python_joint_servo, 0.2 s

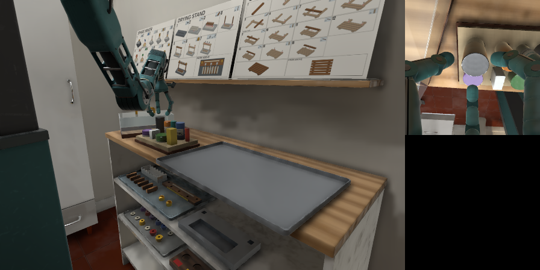R joints -24 31 97 17 -90 159, 524 231 125, 1 1 -100, -63 -78 -1, 57, tips 0 -37 152, 32 18 152, -32 19 152. Torso joints 714. Camera -217 -525 287, 79 55 -25, 57 -82 -1
arm.servo_j([-0.417, 0.536, 1.688, 0.296, -1.568, 2.768])
arm.gripper.move(0.057)
arm.move_thumb(0.000, -0.037, 0.152)
arm.move_index(0.032, 0.018, 0.152)
arm.move_middle(-0.032, 0.019, 0.152)
torso.move(0.714)

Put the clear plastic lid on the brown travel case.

arm.servo_j([-0.417, 0.576, 1.646, 0.382, -1.576, 2.667])
arm.move_index(0.032, 0.019, 0.152)
arm.move_middle(-0.032, 0.018, 0.152)
